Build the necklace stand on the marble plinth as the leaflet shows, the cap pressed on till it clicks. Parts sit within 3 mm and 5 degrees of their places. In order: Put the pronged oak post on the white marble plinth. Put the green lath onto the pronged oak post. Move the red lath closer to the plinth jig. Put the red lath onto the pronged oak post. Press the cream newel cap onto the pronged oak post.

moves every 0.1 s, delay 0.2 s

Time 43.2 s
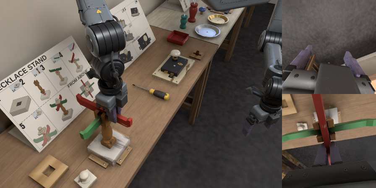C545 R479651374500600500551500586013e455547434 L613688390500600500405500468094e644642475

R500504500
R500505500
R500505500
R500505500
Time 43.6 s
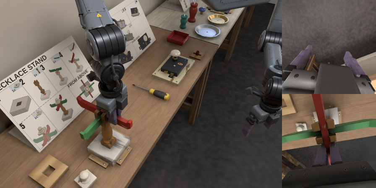C545 R479653374500600500551500586013e455548433 L613688390500600500405500468094e644642475

R500504500
R500502500
hold
hold
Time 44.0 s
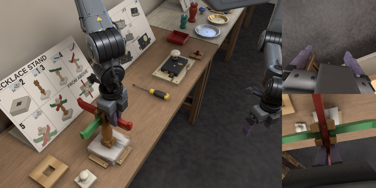C545 R479655374500600500551500586013e455548433 L613688390500600500405500468094e644642475

R500501500500500500521
hold
hold
hold
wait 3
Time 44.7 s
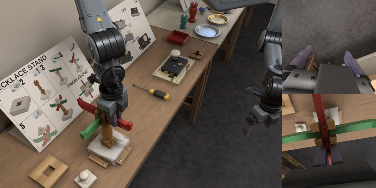C545 R479655374500600500551500586023e455549432 L613688390500600500405500468094e644642475

hold
R500495500
R500484500
R499474499499500500500
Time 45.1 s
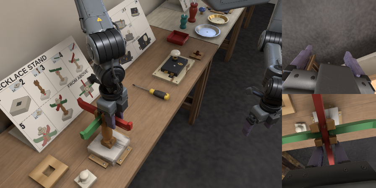C545 R479655374500600500551500586034e455549432 L613688390500600500405500468094e644642475

R497468498499500499500
R489467493499501498540e499490512
R477471486497501496540e499493512
R465479483496502495540
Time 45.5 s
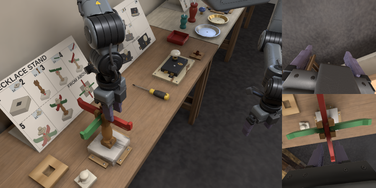C545 R478643373501600499551501586034e455544436 L614688390500600500405500468094e644642475

R457489484495502494540
R453500489495502492540
R454513494494503492533
R459525496494503492500
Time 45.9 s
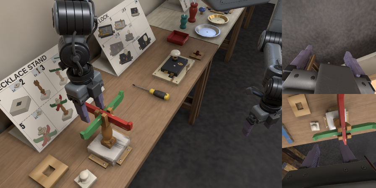C545 R462636366510599492554502584063e454541441 L613688390500600500405500468094e644642475

R466535495493503492500
R475543492493503492500
R483547489494503491500
R491549485494503491500
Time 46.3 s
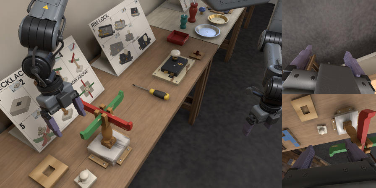C545 R445648364522596482558502582088e454544440 L613688390500600500405500468094e644642475

R498550482494503492500
R504549481495503493500
R510548481495503494500
R513542483496502495500
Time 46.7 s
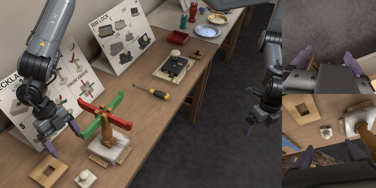C545 R441669357534590474561500579088e455558430 L613688390500600500405500468094e644642475

R512531488498501497500
R508519492499501499500
R504508497
R502502499
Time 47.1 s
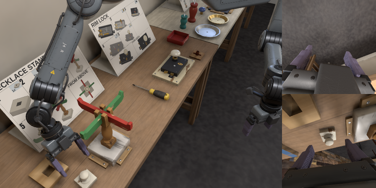C545 R446685351539587469562500578088e459572421 L614688390500600500405500468094e644642475

hold
hold
R505510496
R509521492
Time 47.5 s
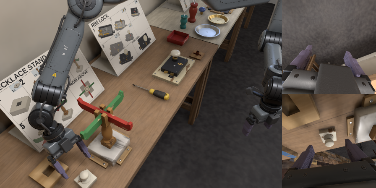C545 R446686350539587469563500578088e460574420 L613688390500600500405500468094e644642475

R513528490
R514529489
R511524492
R507515494
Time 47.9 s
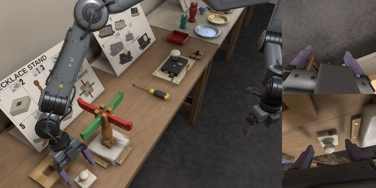C545 R450696347539587469563500578088e463581416 L614688390500600500405500468094e644642475

R502507497
R500502499
hold
R500500500500500500460
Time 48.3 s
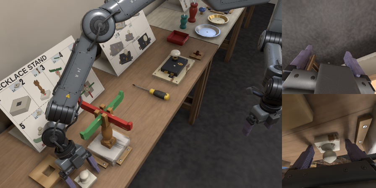C545 R453702345539587469563500578088e468589413 L614688390500600500405500468094e644642475

R500500500500500500460
R500500500500500500460
hold
R500500500500500500469
hold
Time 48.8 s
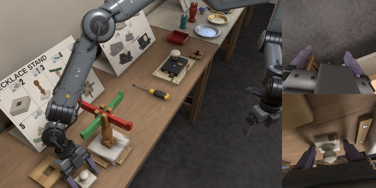C545 R453702345539587469563500578070e468589413 L613688390500600500405500468094e644642475

hold
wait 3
R496490504
R491479508
R485466512500499500500
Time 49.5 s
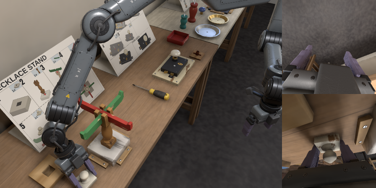C545 R453702345539587469563500578057e468589413 L613688390500600500405500468094e644642475

R483458516500498500500
R483454518500498499500
R486454520500497499500
R490453520
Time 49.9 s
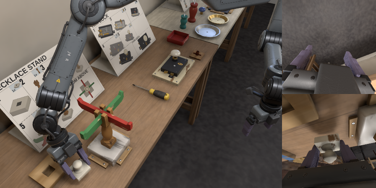C545 R447688350538587469562501579057e460575419 L613688390500600500405500468094e644642475

R493452521500497500500
R497452521500497499500e492466530
R502452522501497499500e495468530
R509453521501497499500
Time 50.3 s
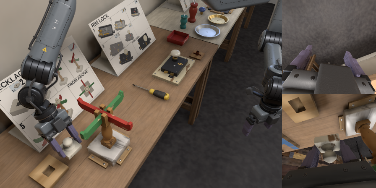C545 R442667359540587470559501581057e454557431 L613688390500600500405500468094e644642475

R516454520500497500500
R524458518500497500500
R532463516501497499500
R539472515501497499500
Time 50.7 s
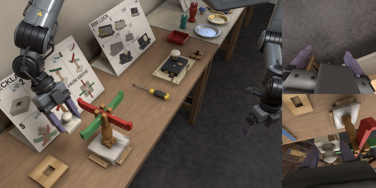C545 R446646368541587472556501583057e453542445 L613688390500600500405500468094e644642475

R543483516500497499500
R540498515
R532510513500499499500
R518516507
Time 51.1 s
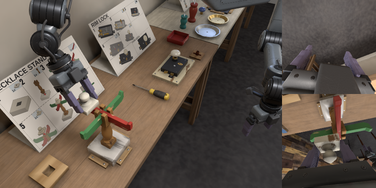C545 R462634375542587474552501585057e455532457 L613688390500600500405500468094e644642475

R507517503500499500500
R501510500
R499503500
hold
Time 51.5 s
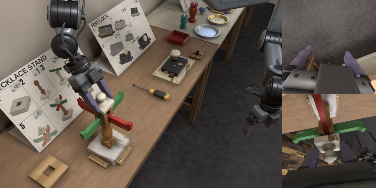C545 R471640379543587474551500586057e455533458 L614688390500600500405500468094e644642475

hold
R500503500
R500507499501500500500
R501508499
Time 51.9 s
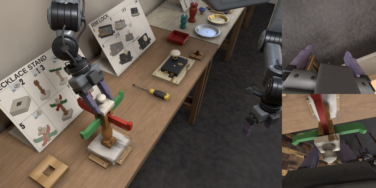C545 R471641379543587474551500586057e455533458 L613688390500600500405500468094e644642475

R500507500
R500506500
R500506500
R500506500
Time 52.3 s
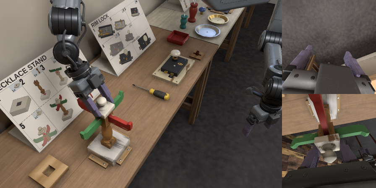C545 R471644379543587475551500586057e454535456 L614688390500600500405500468094e644642475

R501506500
R501506500
R501507500
hold
